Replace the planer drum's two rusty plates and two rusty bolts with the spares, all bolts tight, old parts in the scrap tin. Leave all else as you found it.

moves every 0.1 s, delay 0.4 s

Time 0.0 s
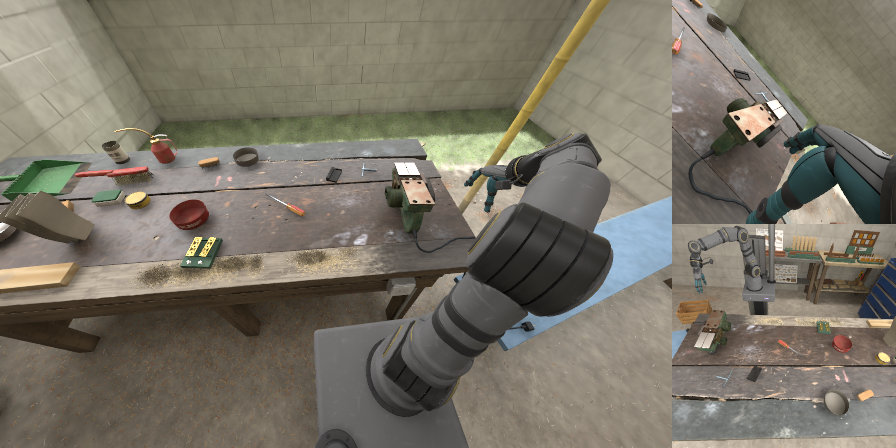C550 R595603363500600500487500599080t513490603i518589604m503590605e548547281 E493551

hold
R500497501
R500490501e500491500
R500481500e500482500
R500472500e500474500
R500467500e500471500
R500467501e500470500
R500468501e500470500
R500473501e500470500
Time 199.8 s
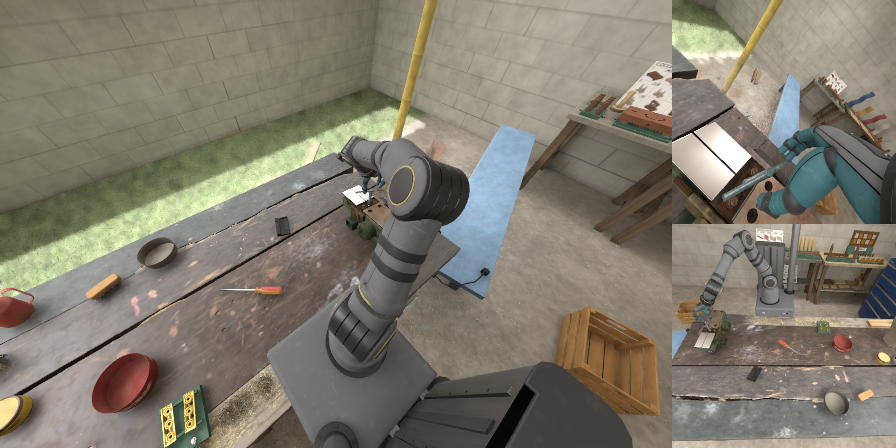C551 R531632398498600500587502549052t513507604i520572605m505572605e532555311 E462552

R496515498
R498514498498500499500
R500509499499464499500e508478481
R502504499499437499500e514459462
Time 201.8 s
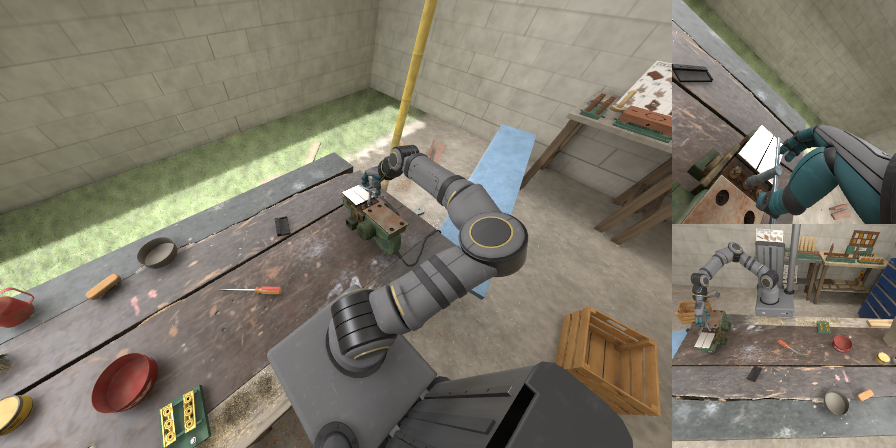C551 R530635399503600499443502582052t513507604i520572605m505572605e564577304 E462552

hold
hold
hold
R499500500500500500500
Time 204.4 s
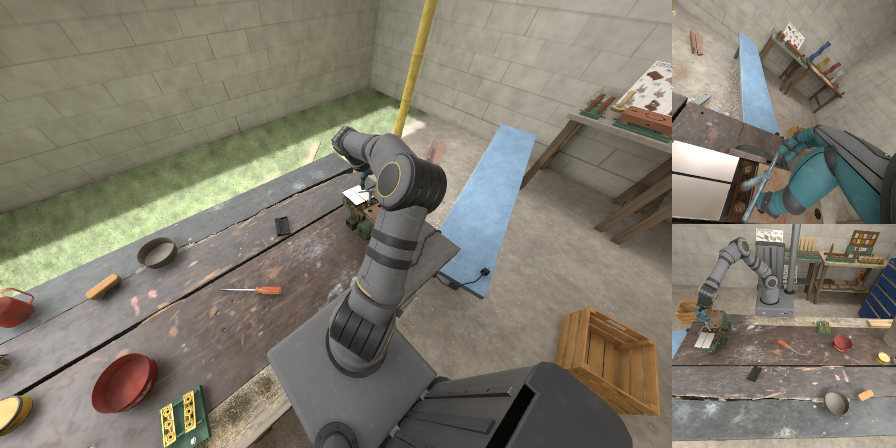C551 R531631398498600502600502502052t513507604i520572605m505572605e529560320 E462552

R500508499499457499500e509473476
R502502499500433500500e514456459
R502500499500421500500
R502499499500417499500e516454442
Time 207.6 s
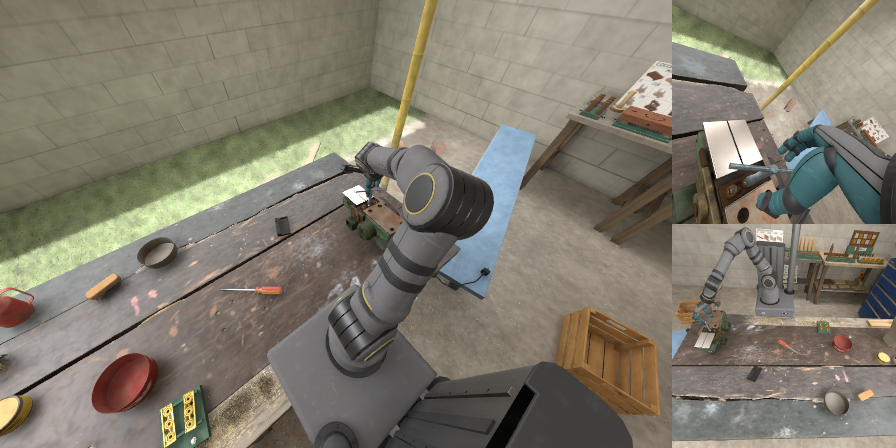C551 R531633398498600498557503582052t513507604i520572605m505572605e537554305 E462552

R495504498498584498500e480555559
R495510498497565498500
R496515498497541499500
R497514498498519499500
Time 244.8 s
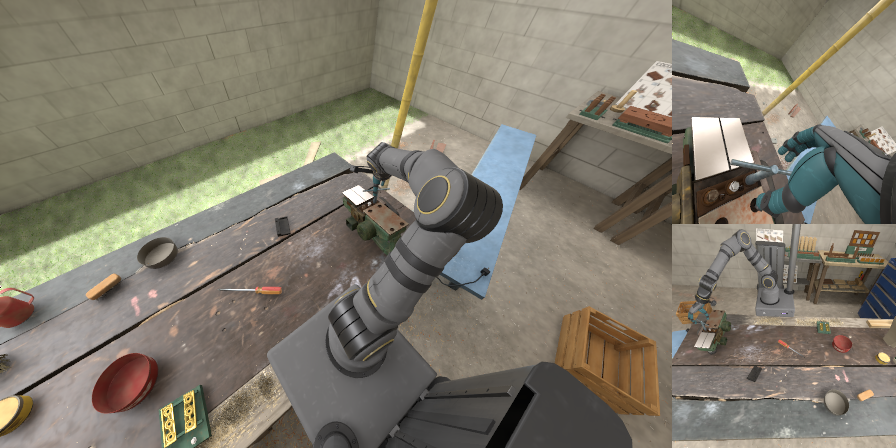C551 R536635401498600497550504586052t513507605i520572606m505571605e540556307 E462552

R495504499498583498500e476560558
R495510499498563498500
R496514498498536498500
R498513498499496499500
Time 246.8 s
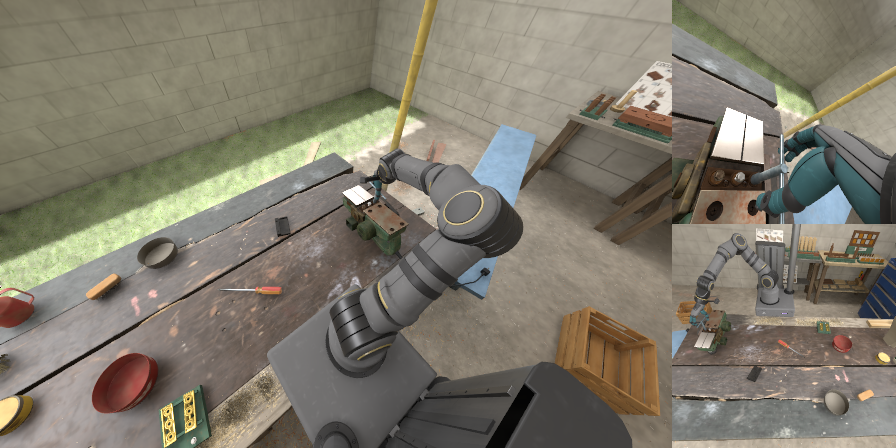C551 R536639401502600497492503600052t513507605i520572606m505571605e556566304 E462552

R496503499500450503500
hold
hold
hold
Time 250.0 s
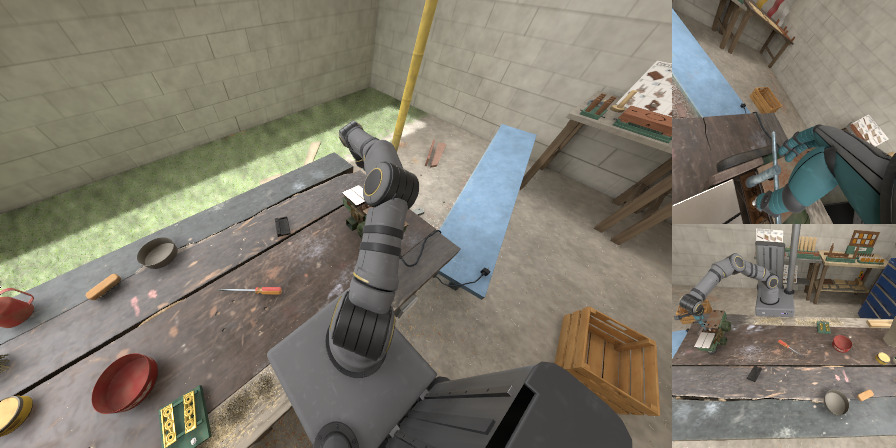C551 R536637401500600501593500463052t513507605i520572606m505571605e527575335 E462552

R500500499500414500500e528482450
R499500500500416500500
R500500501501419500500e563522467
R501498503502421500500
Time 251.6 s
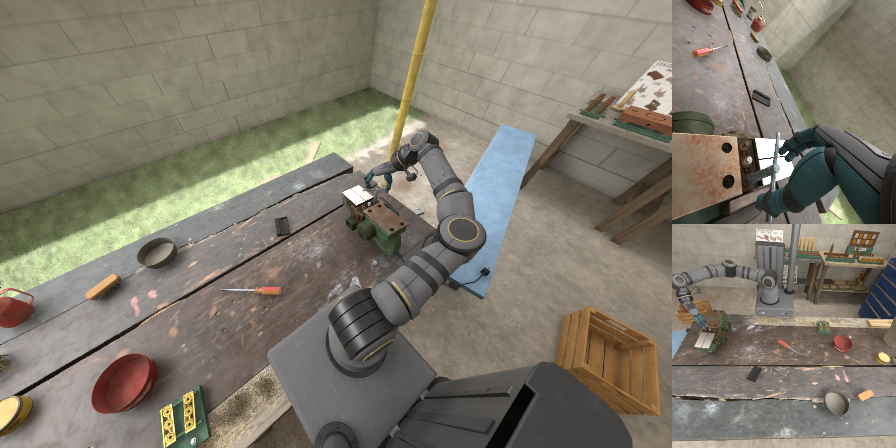C551 R536637403501600501404501527052t513507605i520572606m505572605e564597319 E462552

R499492496501584502500e464409464
R498494496502584502500e434404481
R499495496502583502500e415415498
R499495497502582501500e413437512
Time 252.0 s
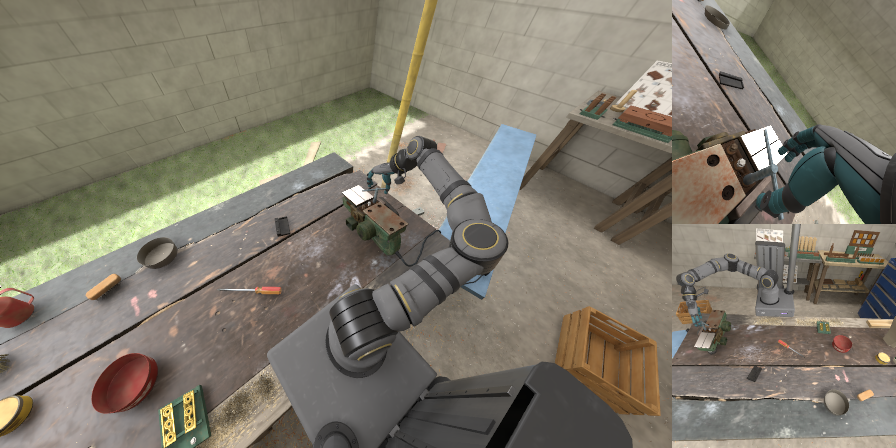C551 R537636403502600499430502572052t513507605i520572606m505572605e567591311 E462552

R500493498503583500500e427464523
R501492500503585498500e447489534
R500492501503586497500e464508544
R499494501502586497500e474524553
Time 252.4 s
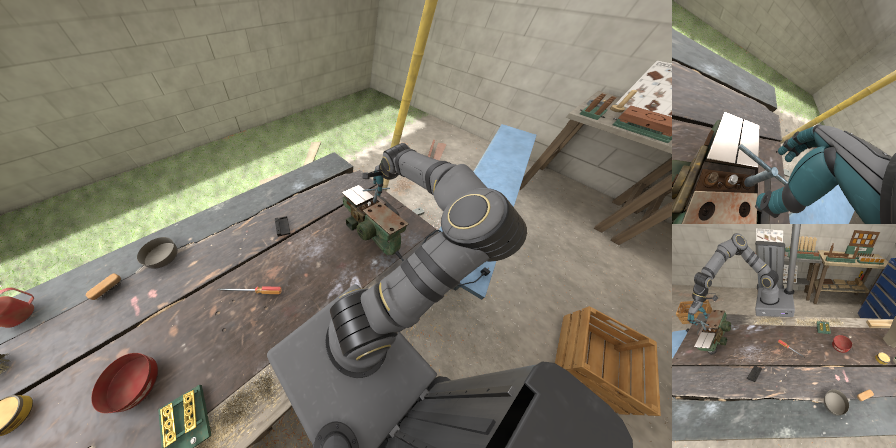C551 R536635401500600497510503599052t513507605i520572606m505572605e554564304 E462552

R497497500501586497500e478536559
R496500499500586498500
R495503499499586498500
R494507498498575499500
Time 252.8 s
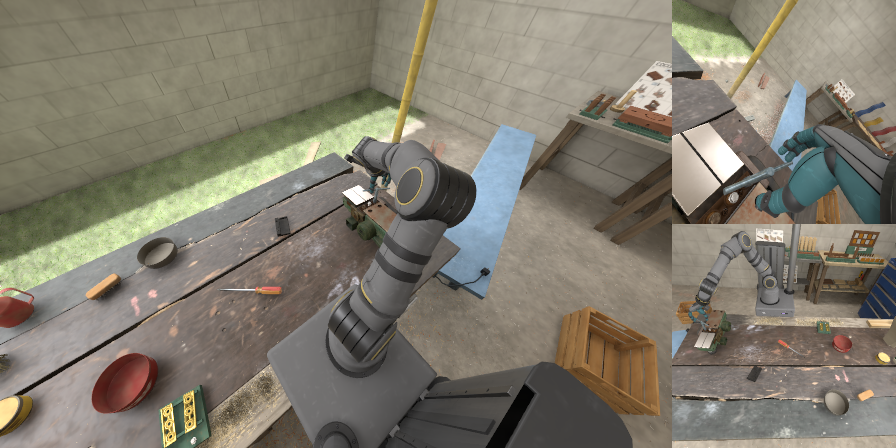C551 R537633401498600499582502557052t513507605i520572606m505572605e535557312 E462552

R495512498498551499500
R496514498498527499500
hold
R499506499
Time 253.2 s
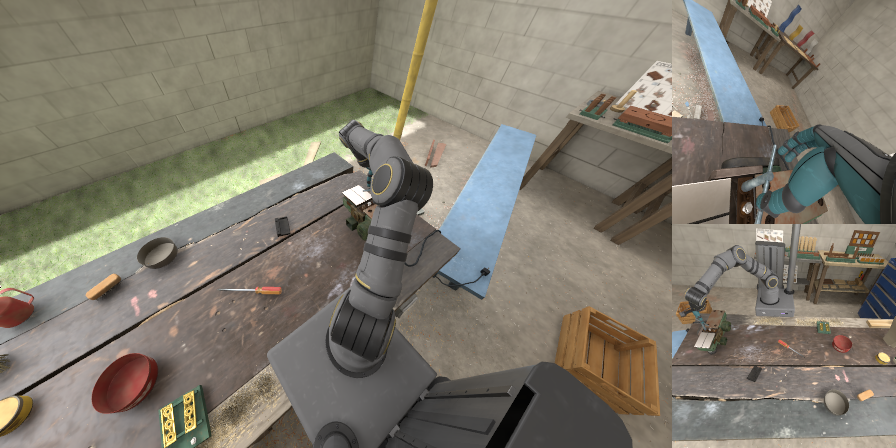C551 R537633402499600502596502471052t513507605i520572606m505572605e529568328 E462552

hold
hold
hold
R500499500500476500500e509481486
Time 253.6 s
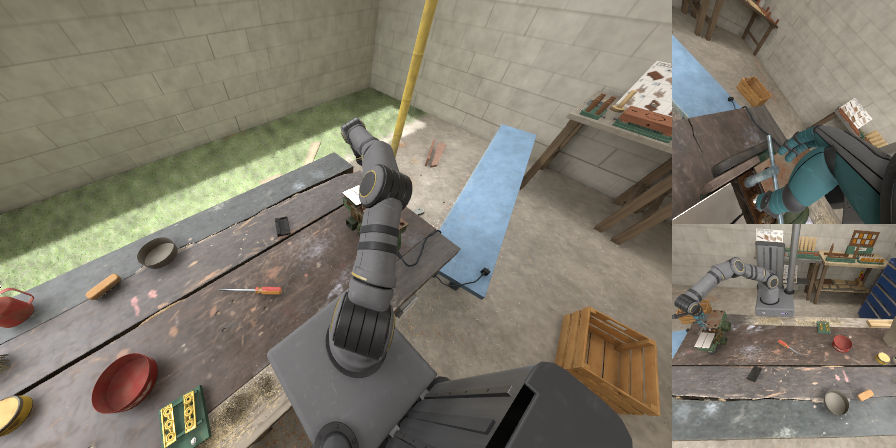C551 R536637401500600501581500442052t513507605i520572606m505572605e525579337 E462552

R501499500500451500500
R502499500500429500500e521449455
R502499499500420499500
R501499499500416499500
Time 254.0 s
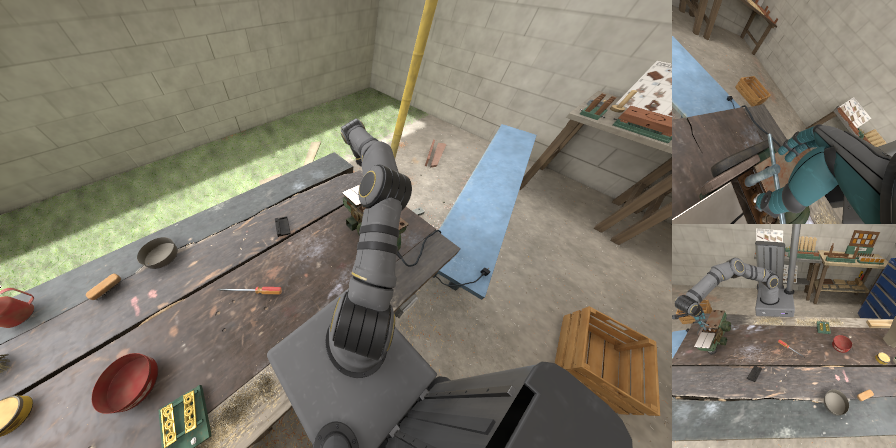C551 R535637401500600500581500442052t513507605i520572606m505572605e525579337 E462552

R501500499500415499500e519461442
R500500499499415499500
R500500499499415500500e530484452
R500500500500417500500
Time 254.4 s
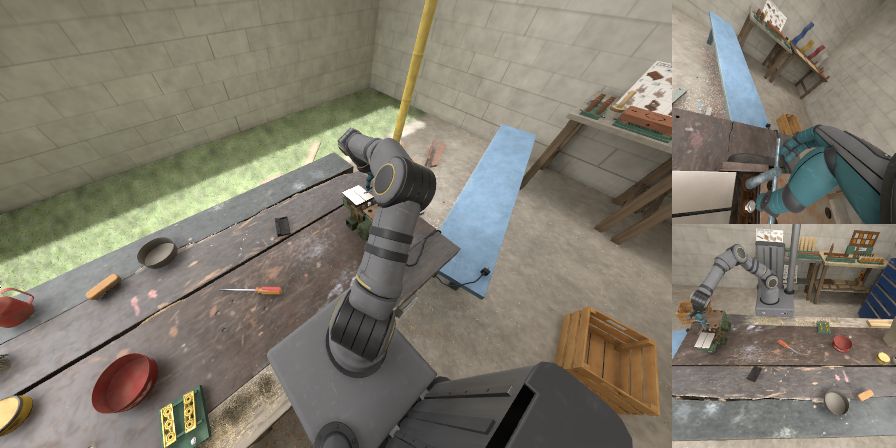C551 R537637402500600501600500506052t513507605i520572606m505572605e530567327 E462552

R500500502501419500500e565525468
R501498504502421501500
R502495505503421501500
R504493505503420502500
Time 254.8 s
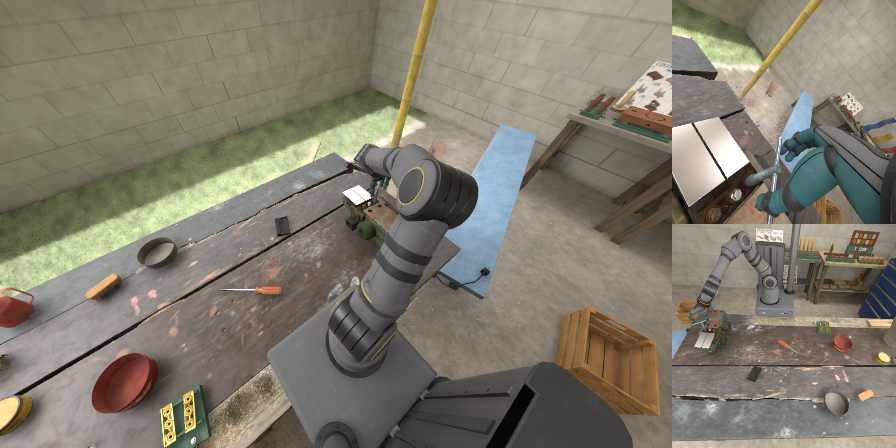C551 R536637401500600498559502581052t513507605i520572606m505572605e536557311 E462552

R503494504502418503500
R502498503501416503500
R499501502500415503500e491565560
R498503501500431503500
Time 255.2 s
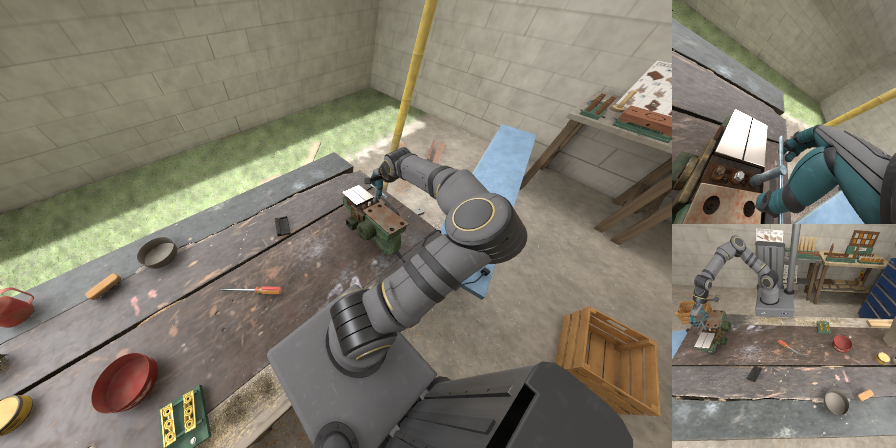C551 R536638402502600497480503598052t513507605i520572606m505572605e556567304 E462552

R497503499
R498502498499495502500
R500500498499533501500e516489472
R501496498499561500500
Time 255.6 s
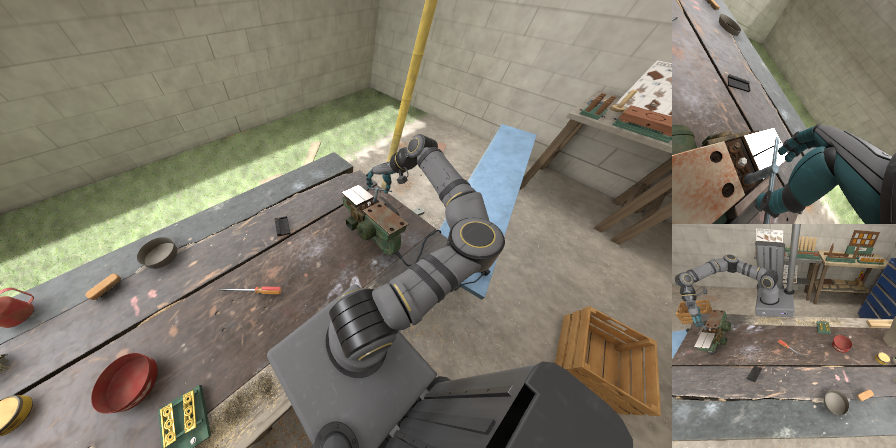C551 R537636403503600501413502549052t513507605i520572606m505572605e567592313 E462552

R501494498500576501500
R500492497501582501500e488423452
R499493496501584502500e457406467
R498494496502585502500e427403486
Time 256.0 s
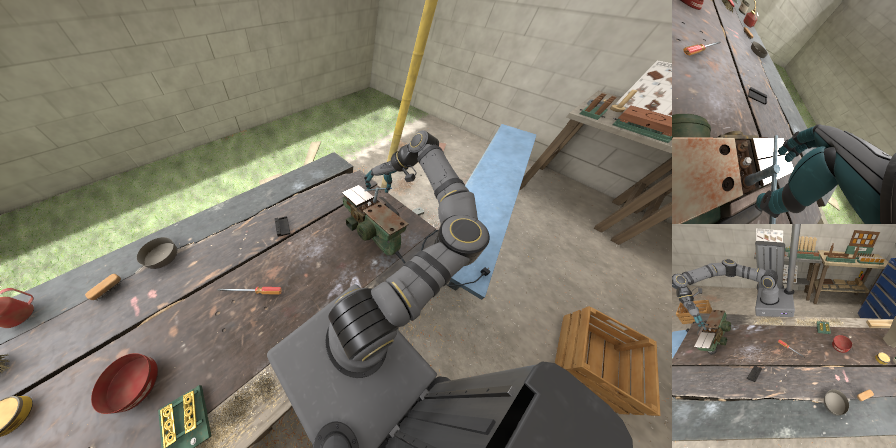C551 R537637403501600500410501543052t513507605i520572606m505572605e564597318 E462552

R498495496502585501500e410416502
R499493497503585500500e413442515
R501492499503586499500e430471526
R501491501504586498500e451495537
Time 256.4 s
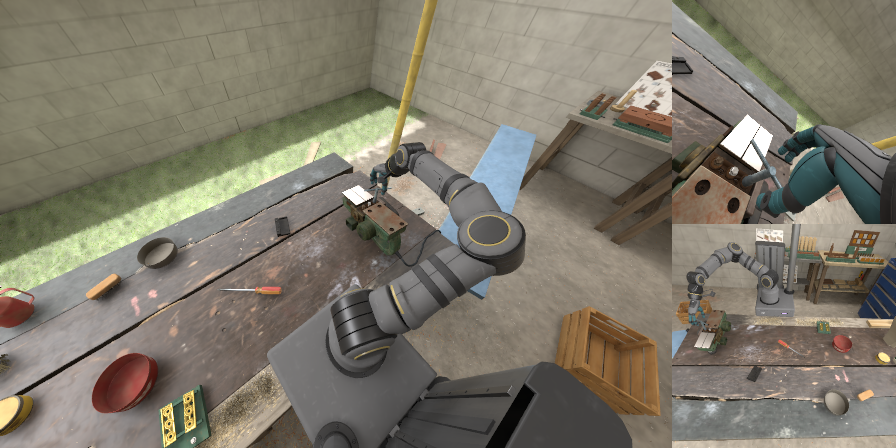C551 R537635402502600498472502596052t513507605i520572606m505572605e564577304 E462552

R500493501503587498500e467513547
R498495501502586497500e476527555
R497497500501586498500e478539560
R495500499499586498500
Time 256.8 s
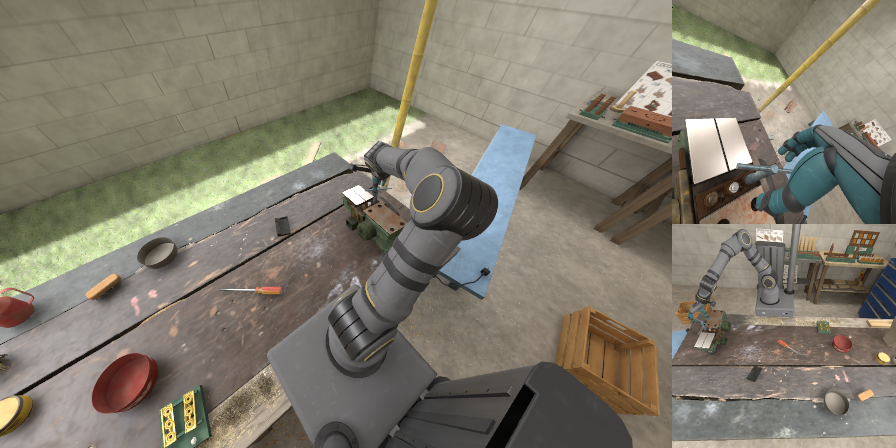C551 R536634401498600497556503583052t513507605i520572606m505572605e540556307 E462552

R495503499498585498500
R494509498498568499500
R495514498498543498500
R497514498499504499500e500508506
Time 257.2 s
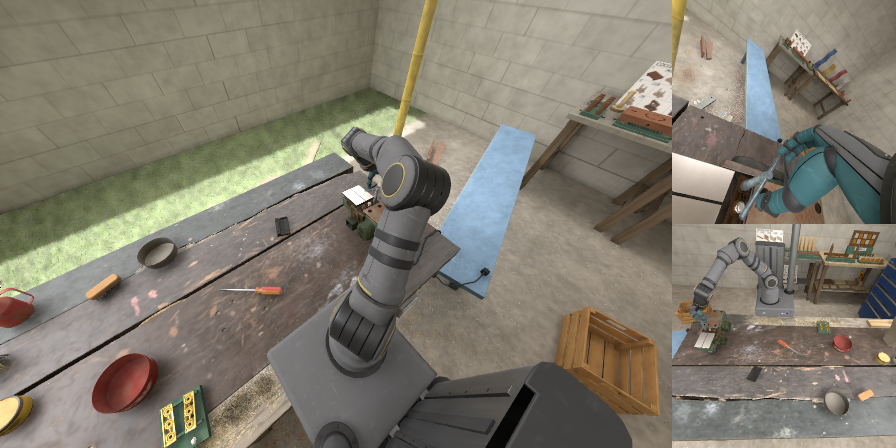C551 R537633402498600501600502509052t513507605i520572606m505572605e532561321 E462552

R499509499499467499500e511478482
R501504499500439500500e519457463
R501500499500423500500e520449450
R501499499500417499500
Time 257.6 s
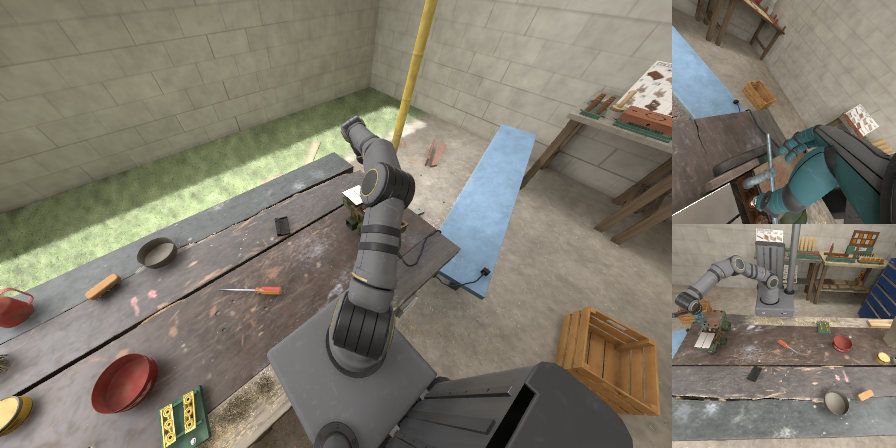C551 R536635401500600501583501445052t513507605i520572606m505572605e525576336 E462552

R501499499500415499500e518458442
R500500499499415499500
R500501499499415499500e525479450
R500501500500416500500
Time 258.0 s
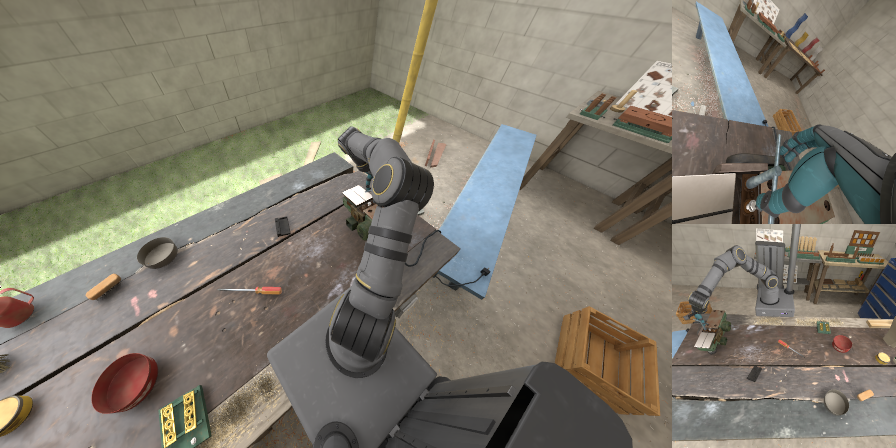C551 R536637402499600501600501499052t513507605i520572606m505572605e529568329 E462552

R500500501500418500500e558516466
R501498503502420500500
R502496505503421501500
R503494505503420502500
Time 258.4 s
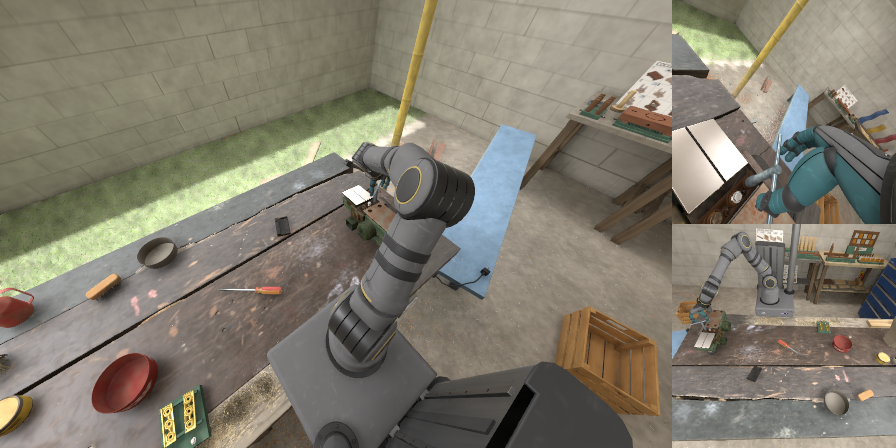C551 R537637401500600499564501577052t513507605i520572606m505572605e535557312 E462552

R503494505502418502500e558599516
R502497503501416503500e528589536
R500500502500415503500
R498502500500425503500
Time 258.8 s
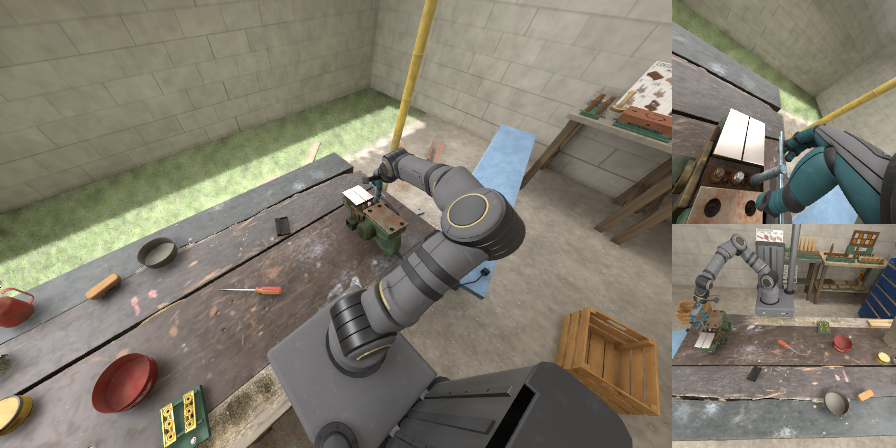C551 R536638402502600497486503599052t513507605i520572606m505572605e554565304 E462552

R497502500500448503500
R497502499
hold
R499501499499496501500
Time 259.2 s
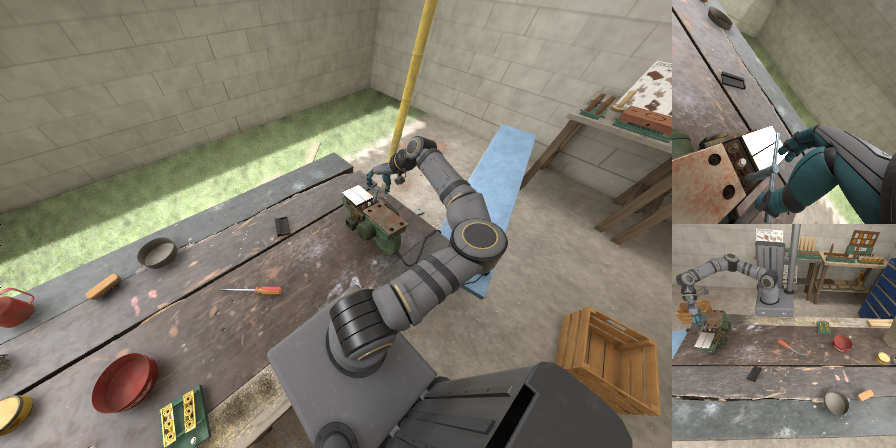C551 R537636403503600500416502554052t513507605i520572606m505572605e567591312 E462552

R499500500
hold
hold
hold
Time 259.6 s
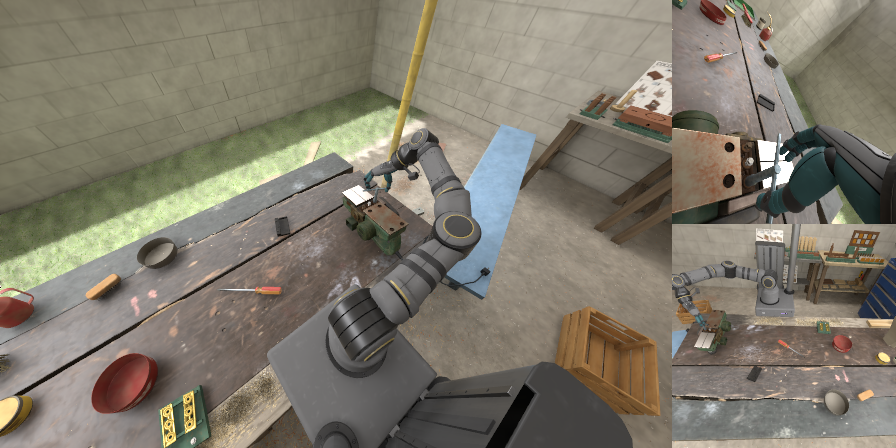C551 R536637403500600501403500523052t513507605i520572606m505572605e562597322 E462552

R500499500500525499500e515494478
R501498500500550499500
R502495499500571500500
R501492497501580501500e507439444
R499491497502583501500e480418455
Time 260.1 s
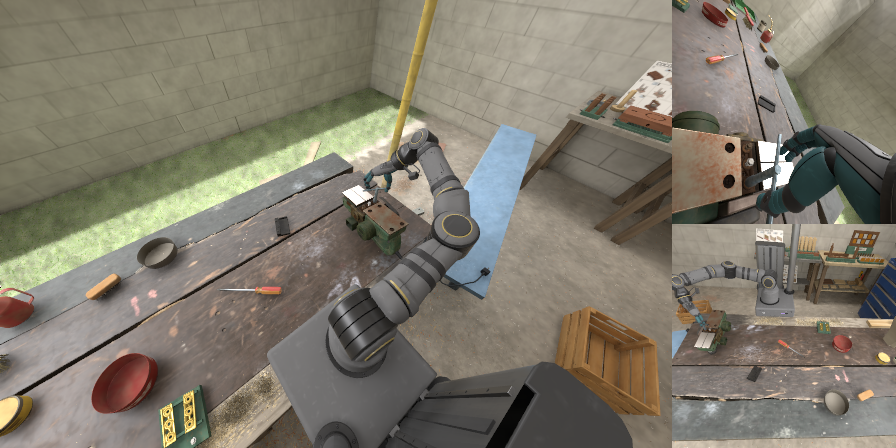C551 R536637403500600500402500522052t513507605i520572606m505572605e562598322 E462552

R498492496502584501500
R497495496502584501500
R498495496502584501500e408423506
R500493498503585500500e418451518
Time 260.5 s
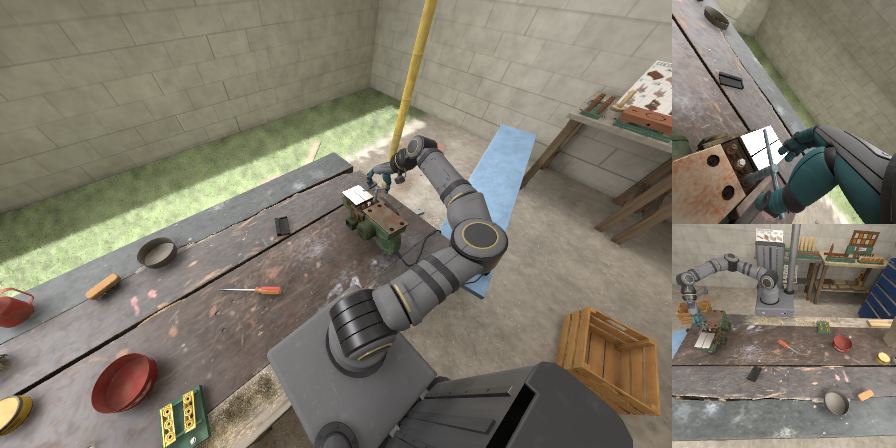C551 R537635403502600499431502572052t513507605i520572606m505572605e567588309 E462552

R501491499504586499500e438479529
R501491500504586498500e458501539
R499493501503586497500e471518549
R498496500501586497500e477531557
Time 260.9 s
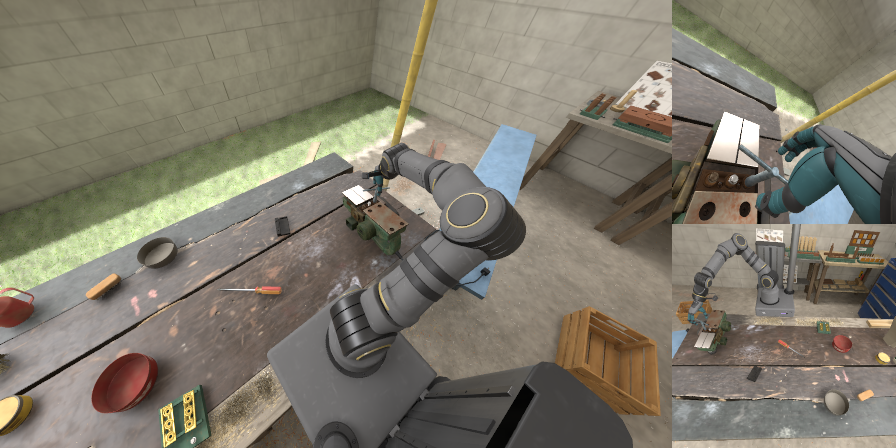C551 R536635401500600497510503599052t513507605i520572606m505572605e550561304 E462552

R496499500500586498500e478543561
R495502499499586498500e477553562
R494505499498582499500e477561558
R495510498498561499500
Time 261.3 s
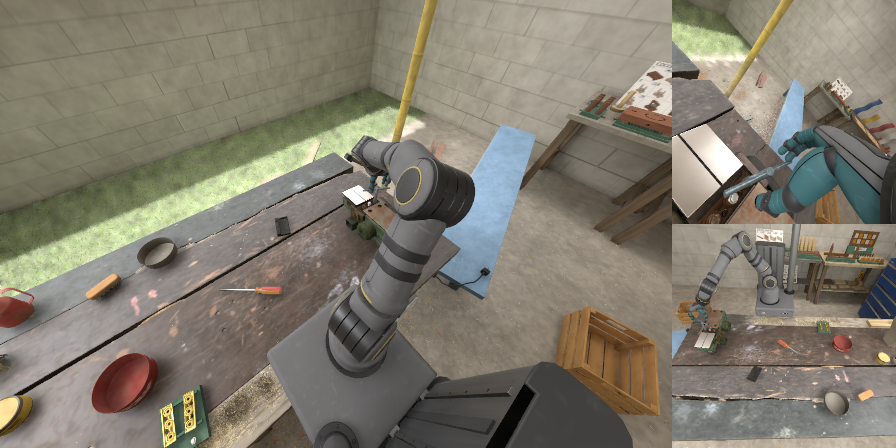C551 R537633401498600500584502555052t513507605i520572606m505572605e534557314 E462552

R496514498498532499500
R498513498498491499500
R500508499499457499500
R502503499500433499500e518452458
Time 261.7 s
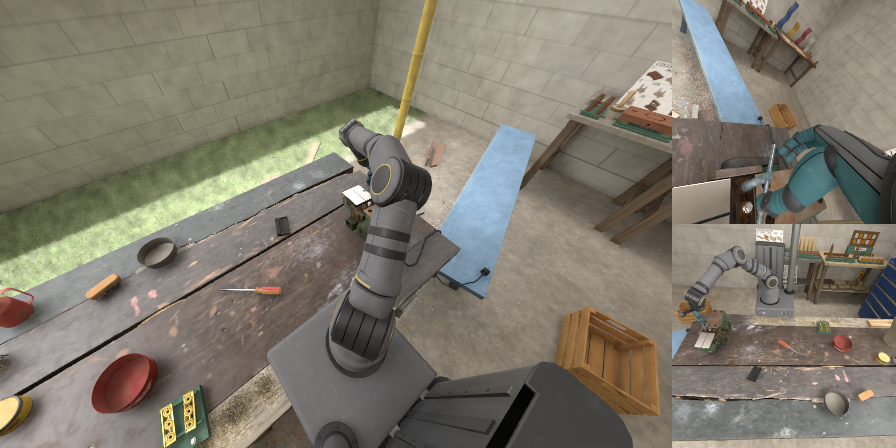C551 R536633402499600502595502469052t513507605i520572606m505572605e528571331 E462552

R502500498500421499500
R501500498500417500500
R500500499499415499500e519461442
R500500499499415499500
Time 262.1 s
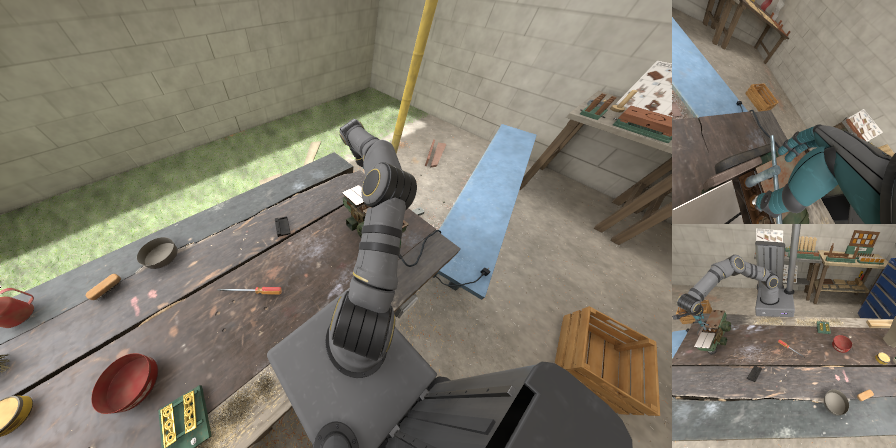C551 R536637401500600500590500457052t513507605i520572606m505572605e526575334 E462552

R500500500500415499500e529484451
R500500500500417500500
R500500502501419500500
R501498504502420501500e584554477
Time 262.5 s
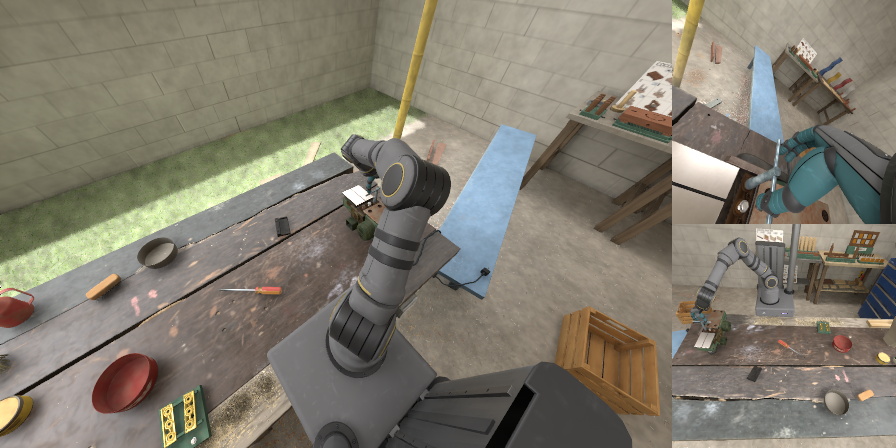C551 R537637402499600500593500538052t513507605i520572606m505572605e532560319 E462552

R502495505503420501500e589581488
R503493505503419502500e576597503
R503494504502418502500e549597522
R502497503501416503500
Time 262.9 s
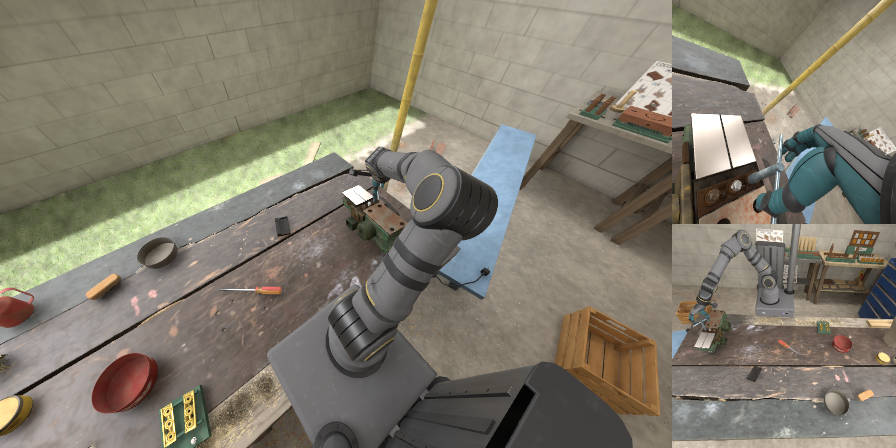C551 R536638401500600497530503595052t513507605i520572606m505572605e543558306 E462552

R500500502500415503500
R498502500500431503500
hold
R498502498499495502500
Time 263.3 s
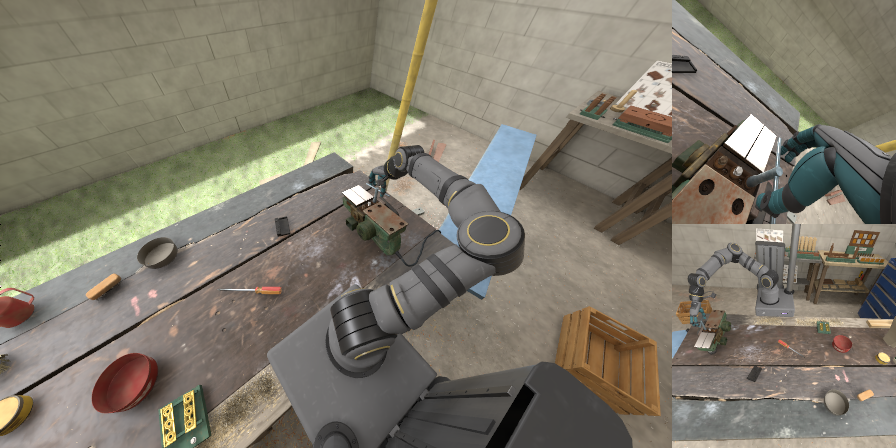C551 R536636402503600499450502587052t513507605i520572606m505572605e566581306 E462552

R500500499499533501500e515489472
R502497499499561500500
R501494498500576501500
R499492497501582501500e488424452
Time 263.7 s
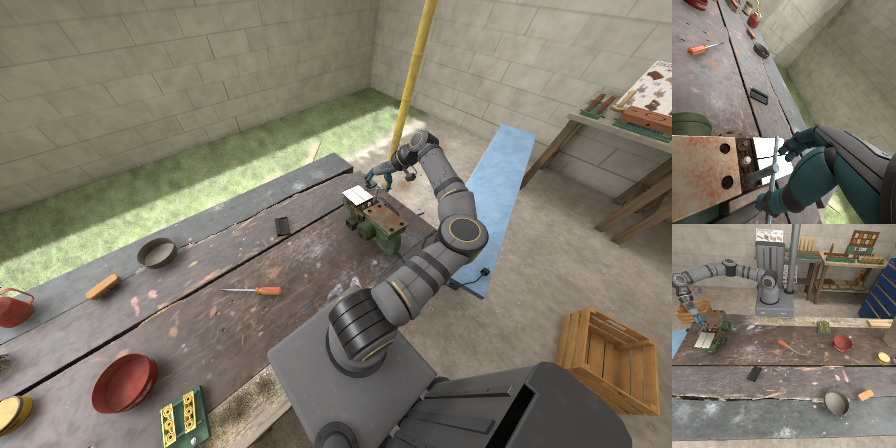C551 R536636403501600501404501529052t513507605i520572606m505572605e563597320 E462552

R498492496501584502500e458407467
R498494496502585502500e427403485
R499495496502585501500e410416502
R500494497503585500500e412442515
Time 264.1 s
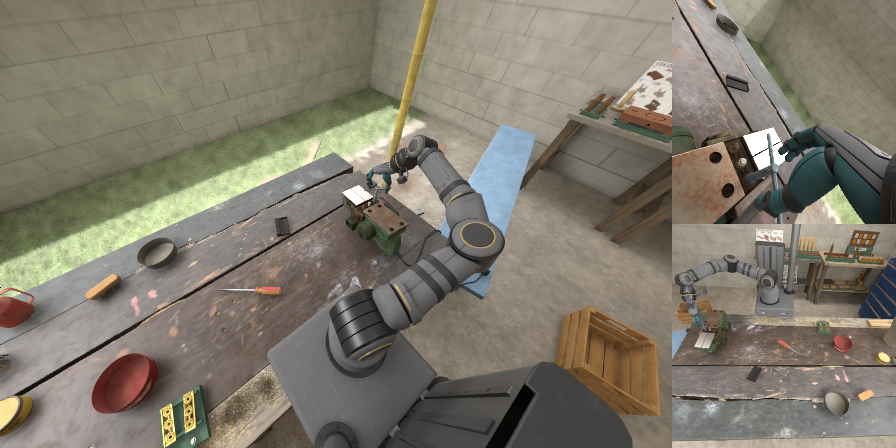C551 R537636403502600499426502567052t513507605i520572606m505572605e567590311 E462552

R501492499503586499500e430471526
R501491500504586498500e452495536
R500492501503587498500e468514546
R498495501502586497500e476528555
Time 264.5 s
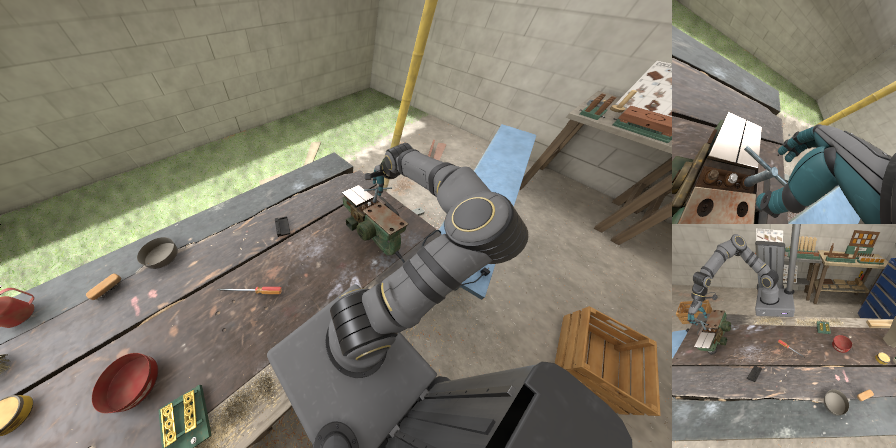C551 R536635402500600497504503600052t513507605i520572606m505572605e552563304 E462552

R496497500500586498500e478540560
R495501499499586498500e478550562
R494503499498585498500e477560560
R494509498498568498500
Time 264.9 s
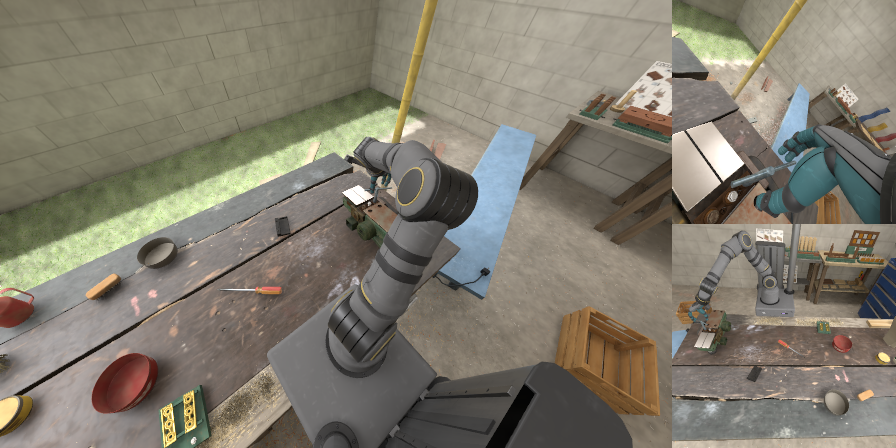C551 R537633401498600499580502560052t513507605i520572606m505572605e534557312 E462552

R495514498498544499500
R497514497
R498510498
hold
